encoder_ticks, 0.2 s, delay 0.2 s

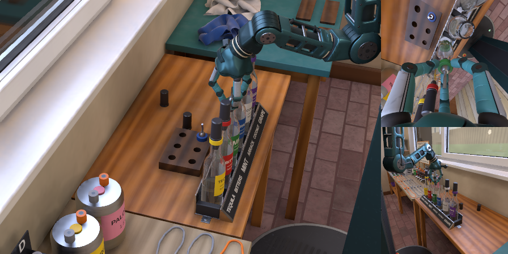R joints -40 -15 126 -21 -77 -149, 306 139 234, 0 0 -100, -99 -13 0, 26, tips 0 -20 151, 20 12 152, -18 10 152. Torso joints 825. Base. Camera -208 1405 1174, 36 -71 -60, -88 -46 3
1596,1876,3487,1814,1176,349,26,0,-20,151,20,12,152,-18,10,152,825,0,0,2048

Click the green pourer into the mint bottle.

1597,1877,3485,1815,1177,348,34,0,-26,151,24,14,152,-23,13,152,825,0,0,2048
